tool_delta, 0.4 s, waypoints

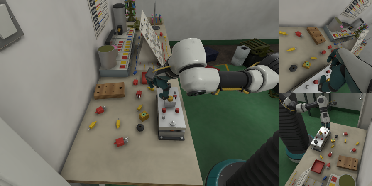R 50 380 421, 1 100 0, -51 0 86, 27, tips 16 18 107, 16 76 107, 6 44 75, -10 40 66, -22 39 59. Base. Camera 550, -3 67 74, 100 4 0

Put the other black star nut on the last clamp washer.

R569498577500500428501t500500500i500500500m500500499r500500500l501499500 B500500500
